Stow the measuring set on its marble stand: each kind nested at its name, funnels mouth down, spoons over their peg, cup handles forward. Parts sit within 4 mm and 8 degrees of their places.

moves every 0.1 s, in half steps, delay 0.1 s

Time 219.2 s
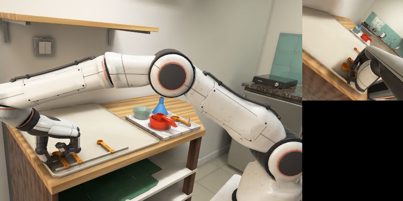C517 R438612416508599509565487575000t525552654i526579656m509561603r486557592l470556583e515526384

Rm500500495r500500496l501501496
Rm500500495r500500496l500501497
Rr500500496l500501497
Rm500501497r500501497l500501497
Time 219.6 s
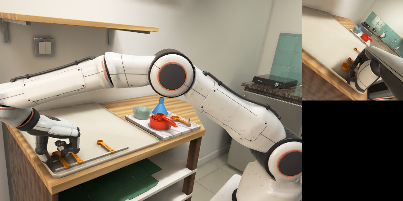C517 R438612417508599510565487575000t525552654i526579656m509562597r486557587l470557579e515526384

R503498499
R503490499r500502498
R505476503
R513448513
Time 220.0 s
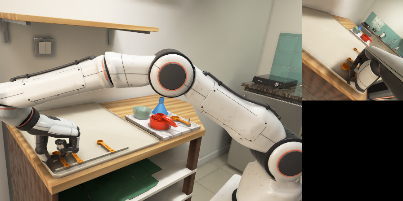C517 R438611416509599510565487575000t525552654i526579656m509563595r486559584l470558576e516526383

R528424523
R551412544
R570416562
R584432575
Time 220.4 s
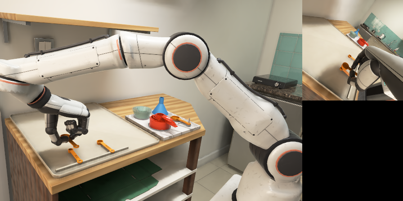C517 R446596423508599509565488575000t525552654i526579656m509563595r486559584l470558576e523516386

R593450582
R600474587
R598490586501502498500
R598498586
